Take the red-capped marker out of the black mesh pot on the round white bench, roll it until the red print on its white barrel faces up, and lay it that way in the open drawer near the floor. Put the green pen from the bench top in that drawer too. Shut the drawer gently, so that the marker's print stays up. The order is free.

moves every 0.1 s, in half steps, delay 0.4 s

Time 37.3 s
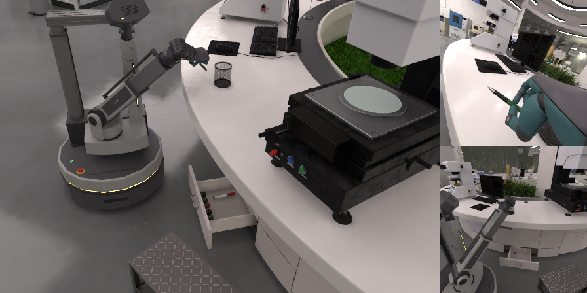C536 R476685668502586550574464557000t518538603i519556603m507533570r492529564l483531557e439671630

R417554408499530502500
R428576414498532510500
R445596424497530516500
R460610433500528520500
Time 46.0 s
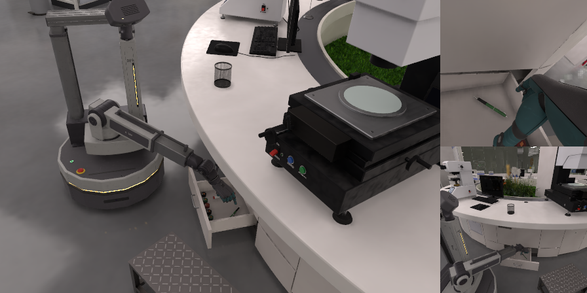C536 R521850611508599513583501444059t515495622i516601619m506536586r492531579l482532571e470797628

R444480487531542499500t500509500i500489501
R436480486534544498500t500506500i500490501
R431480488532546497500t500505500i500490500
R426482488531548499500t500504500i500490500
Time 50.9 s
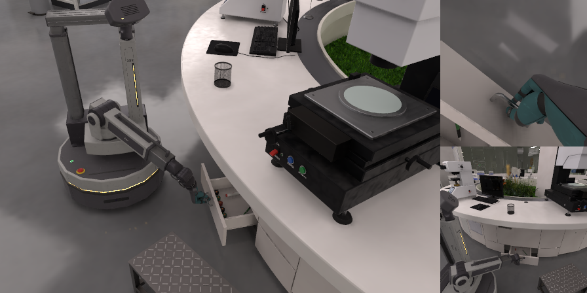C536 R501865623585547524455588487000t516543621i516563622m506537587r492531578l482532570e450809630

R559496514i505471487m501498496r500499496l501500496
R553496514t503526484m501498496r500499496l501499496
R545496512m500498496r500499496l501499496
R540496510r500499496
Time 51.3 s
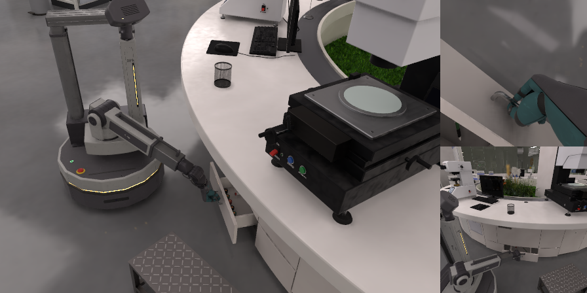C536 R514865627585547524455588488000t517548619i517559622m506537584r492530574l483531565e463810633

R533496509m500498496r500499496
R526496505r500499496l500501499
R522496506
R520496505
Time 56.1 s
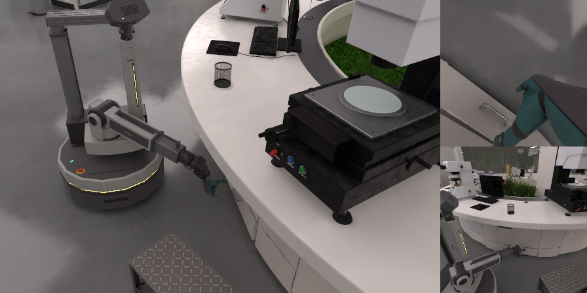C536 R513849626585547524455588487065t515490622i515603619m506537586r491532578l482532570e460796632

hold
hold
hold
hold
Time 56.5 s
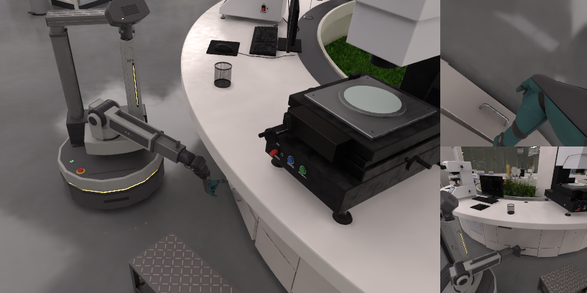C536 R513849626585547524455588487065t515490622i515603619m506537586r491532578l482532570e460796632

hold
hold
hold
hold
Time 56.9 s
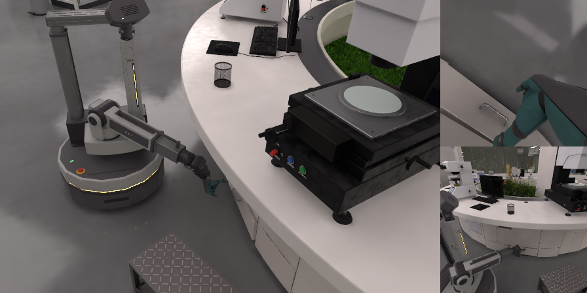C536 R513849626585547524455588487065t515490622i515603619m506537586r491532578l482532570e460796632

done
